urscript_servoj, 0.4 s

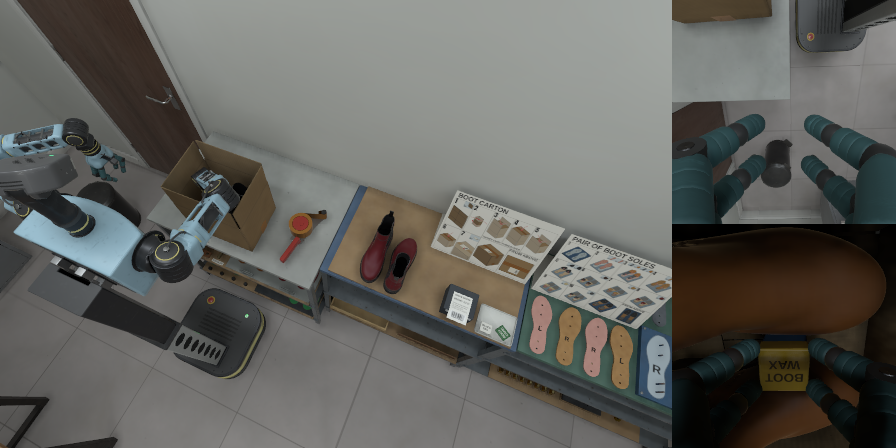R joints 77 -1 -124 63 93 -54 -20, 455 11 99, 0 -1 -100, 3 100 -1, 35, tips 18 -26 131, 19 26 131, -19 26 131, -19 -26 131. L joints 130 86 -121 141 98 -94 51, 316 281 392, 0 0 -100, -100 5 0, 29, tips 18 23 131, 19 -22 131, -19 -23 131, -19 22 131. Torso joints 936. Base. Camera -69 -784 1482, 41 18 -89, 39 -92 0
servoj([1.3445, -0.0226, -2.1719, 1.1079, 1.6196, -0.9444, -0.3576]) # right
rq_move(174) # right
set_thumb([0.018, -0.026, 0.131]) # right
set_index([0.019, 0.026, 0.131]) # right
set_middle([-0.019, 0.026, 0.131]) # right
set_ring([-0.019, -0.026, 0.131]) # right
servoj([2.2612, 1.5036, -2.1081, 2.4559, 1.7133, -1.6342, 0.8910]) # left
rq_move(190) # left
set_thumb([0.018, 0.023, 0.131]) # left
set_index([0.019, -0.022, 0.131]) # left
set_middle([-0.019, -0.023, 0.131]) # left
set_ring([-0.019, 0.022, 0.131]) # left
set_torso([0.936])
set_base([0.000, 0.000, 0.0000])

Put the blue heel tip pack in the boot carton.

servoj([1.3393, -0.0248, -2.1736, 1.1006, 1.6163, -0.9408, -0.3592]) # right
rq_move(147) # right
set_thumb([0.018, -0.033, 0.131]) # right
set_index([0.019, 0.033, 0.131]) # right
set_middle([-0.019, 0.032, 0.131]) # right
set_ring([-0.019, -0.033, 0.131]) # right
set_thumb([0.018, 0.022, 0.131]) # left
set_ring([-0.019, 0.023, 0.131]) # left
set_base([0.000, 0.000, -0.0001])
